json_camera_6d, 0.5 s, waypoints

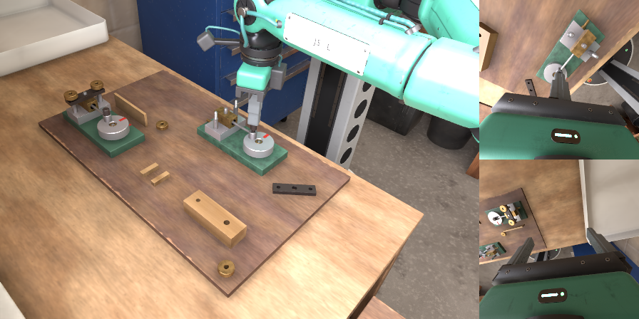R -422 -406 767, -5 74 67, -68 -51 52, 110. L 27 -78 716, -5 74 67, 29 -63 72, 0. Camera 518, 5 -74 -67
{"right": {"position": [-0.422, -0.406, 0.767], "rotation": [-0.729, 0.432, -0.531, -0.683, -0.515, 0.518], "gripper": 0.110}, "left": {"position": [0.027, -0.078, 0.716], "rotation": [-0.956, -0.229, 0.182, 0.289, -0.631, 0.720], "gripper": 0.000}}

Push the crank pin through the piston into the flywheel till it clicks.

{"right": {"position": [-0.422, -0.407, 0.768], "rotation": [-0.729, 0.431, -0.532, -0.683, -0.515, 0.518], "gripper": 0.110}, "left": {"position": [0.027, -0.070, 0.725], "rotation": [-0.956, -0.230, 0.182, 0.289, -0.631, 0.720], "gripper": 0.000}}
